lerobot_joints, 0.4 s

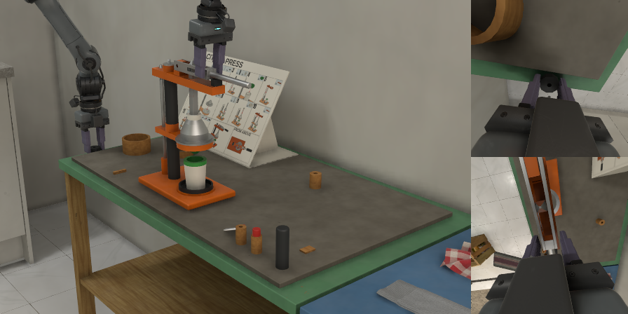R joints 91 30 -106 107 -68 -1 74, 440 -95 1126, 0 13 -99, 100 2 0, 41. L joints 52 43 -120 48 -29 10 19, 400 495 788, 0 0 -100, -100 0 0, 37. Torso joints 643. Base. Camera -472 -1411 1467, 57 75 -33, 80 -60 -1
{"right_j1.pos": 91.4, "right_j2.pos": 30.3, "right_j3.pos": -105.8, "right_j4.pos": 106.7, "right_j5.pos": -67.9, "right_j6.pos": -1.4, "right_j7.pos": 74.5, "right_grip.pos": 44, "left_j1.pos": 52.5, "left_j2.pos": 43.2, "left_j3.pos": -119.6, "left_j4.pos": 48.5, "left_j5.pos": -29.4, "left_j6.pos": 9.6, "left_j7.pos": 18.7, "left_grip.pos": 39, "t1.pos": 642.6, "forward.pos": 0.0, "left.pos": 0.0, "turn_left.pos": 0.0}

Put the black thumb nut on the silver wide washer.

{"right_j1.pos": 91.2, "right_j2.pos": 30.6, "right_j3.pos": -105.8, "right_j4.pos": 106.9, "right_j5.pos": -67.6, "right_j6.pos": -1.5, "right_j7.pos": 74.5, "right_grip.pos": 58, "left_j1.pos": 52.8, "left_j2.pos": 43.5, "left_j3.pos": -119.6, "left_j4.pos": 48.8, "left_j5.pos": -29.7, "left_j6.pos": 9.5, "left_j7.pos": 18.6, "left_grip.pos": 0, "t1.pos": 642.6, "forward.pos": 0.2, "left.pos": 0.0, "turn_left.pos": 0.0}
